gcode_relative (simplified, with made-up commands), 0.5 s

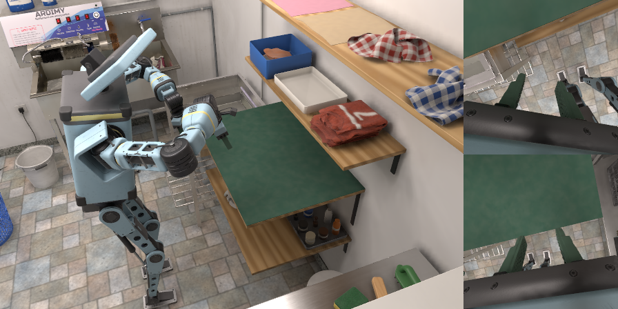R 458 -216 1144, 35 0 -94, 0 -100 -1, 50. L 350 229 915, 16 -1 -99, -52 -85 -7, 51. Base. Camera 154 -1411 2092, 20 75 -64, 95 -30 -5

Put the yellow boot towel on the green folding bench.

T2 G91 G1 X-3.9 Y-4.1 Z-54.9 A-2.1 B-5.0 C9.8 S50.8
